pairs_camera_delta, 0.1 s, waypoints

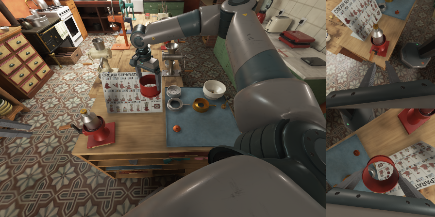R -76 -142 707, 6 56 83, -83 -43 35, 115. L -581 95 528, 40 32 86, 60 62 -51, 36. Base. Head -32 50. Camera 1601, 0 -63 -77

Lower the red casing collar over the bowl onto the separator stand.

R: position x=-70 y=+21 z=-32 rotation rx=+0.0 ry=-0.6 rz=+0.1 grip=-10 | L: position x=+0 y=+0 z=+0 rotation rx=+0.2 ry=+0.0 rz=+0.1 | base forward=+0 left=+0 turn_left=+0.0 | head pan=+0.1 tilt=+0.0
